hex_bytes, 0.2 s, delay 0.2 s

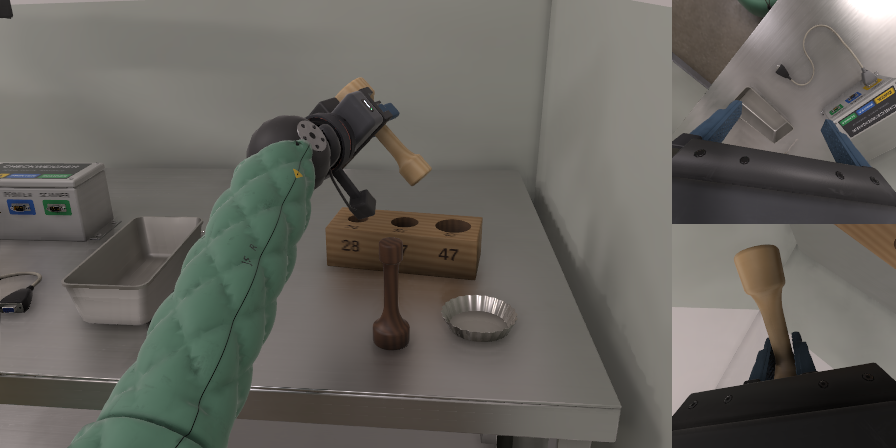R 53 187 814, 53 2 85, -59 72 35, 23. L -415 116 742, 0 100 0, -44 0 90, 110. Camera 396, -1 38 93, 100 4 0

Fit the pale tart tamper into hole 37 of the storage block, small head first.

8CB80C8B9850821B60FFF8007FF800800800800000
